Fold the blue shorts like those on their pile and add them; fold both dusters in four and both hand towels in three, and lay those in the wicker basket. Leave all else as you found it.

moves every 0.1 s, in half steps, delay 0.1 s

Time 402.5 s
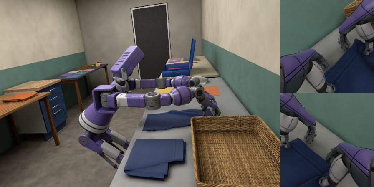C517 R605648563498599511600502506055t515512625i521582625m504582625r487583621e510600534 L611648594493599491411498545056t515488624i521418625m504417625r487418622e535605657

R499508502 L499508497
R499508502 L500508500
R500508500 L500508500
R500508500 L500508500
L500510500
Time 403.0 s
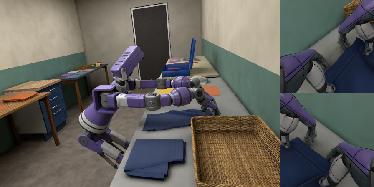C517 R605649564498599511600501506055t515512624i521582625m504582625r487583621e510600534 L611649594493599491411498545056t515488624i521418625m504417625r487418622e535606657

R500508500
hold
R502508501
R502510501 L501510498t501501500
hold
Rt500499500
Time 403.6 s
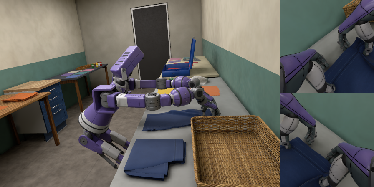C517 R605649564498599511600502506055t515511624i521582625m504582625r487583621e510601534 L611649594493599491411498545056t515488624i521418625m504417625r487418622e535606657

L500508500
Lt501501501
hold
hold
hold
Lt502502500
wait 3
L500510500
R500510500501498503500
R500510500500498504500t500500501
R500512500499500506500
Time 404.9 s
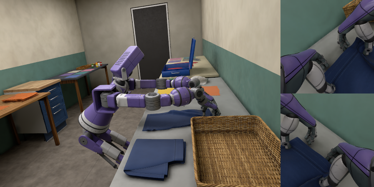C517 R605649564497599511600502506056t515511624i521582625m504582625r487583621e510601535 L611649594493599491411498545056t515488624i521418625m504417625r487418622e535606657

Rt500501500i500499500r500496500 Lt501500500r500504500
R497510501t500508499i499495500m500498500r500494500 L497510501t500494500i500504500m500502500r500506500
R494510499t501514498i499492499m500496500 Lt500499500i500502500r500501500
R494510499t501522496i499488498m500493499r500496500 L497510503500500500500t500497500i500504500m500505500r500501500
R494510499t502523495i500488498m500491499r500496500 L497510503t501494500i500503500m500502500r500503500
